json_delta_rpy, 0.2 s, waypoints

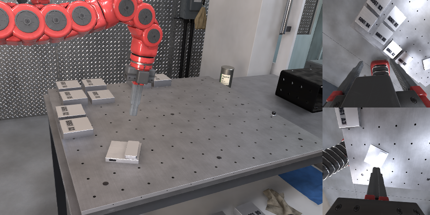R 556 -417 150, -14 8 -99, 61 -78 -14, 0. L 713 31 273, 0 0 -100, 0 -100 0, 80. Camera -163 -741 525, 87 28 -41, 34 -94 7

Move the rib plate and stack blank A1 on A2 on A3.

{"right": {"position": {"x": 0.6, "y": 0.1, "z": -34.4}, "grip": 0.02}, "left": {"position": {"x": 0.3, "y": 0.3, "z": -34.2}, "rotation": {"roll": -0.1, "pitch": 0.0, "yaw": 0.1}}}
